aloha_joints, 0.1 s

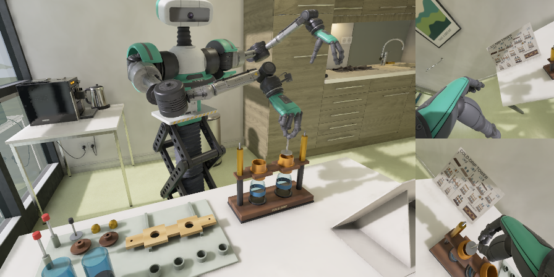R joints 78 11 -76 88 38 -91 74, 535 59 1010, -1 0 -100, 100 -8 -1, 4, tips 15 37 124, 24 55 126, 6 57 125, -10 43 56, -22 42 51. L joints 88 98 -56 103 93 -81 6, 410 489 1205, 0 0 -100, -100 1 0, 96, tips 15 12 123, 21 -106 124, 4 -106 125, -13 -107 122, -28 -104 102. Torso joints 308. Base. Camera 952 -597 1309, -74 55 -38, 62 79 -5
[1.535, 1.704, -0.979, 1.798, 1.631, -1.409, 0.110, 1.00, 0.015, 0.012, 0.123, 0.021, -0.106, 0.124, 0.004, -0.106, 0.125, -0.013, -0.107, 0.122, -0.028, -0.104, 0.102, 1.354, 0.197, -1.318, 1.540, 0.660, -1.596, 1.299, 0.05, 0.015, 0.037, 0.124, 0.024, 0.055, 0.126, 0.006, 0.057, 0.125, -0.010, 0.043, 0.056, -0.022, 0.042, 0.051, 0.308, 0.000, 0.000, 0.000]

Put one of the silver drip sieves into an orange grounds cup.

[1.534, 1.704, -0.980, 1.798, 1.632, -1.409, 0.110, 1.00, 0.015, 0.012, 0.123, 0.021, -0.106, 0.124, 0.004, -0.106, 0.125, -0.013, -0.107, 0.122, -0.028, -0.104, 0.102, 1.345, 0.196, -1.336, 1.554, 0.628, -1.591, 1.319, 0.00, 0.016, 0.050, 0.120, 0.022, 0.048, 0.123, 0.006, 0.050, 0.122, -0.011, 0.042, 0.056, -0.022, 0.042, 0.051, 0.308, 0.000, 0.000, 0.000]
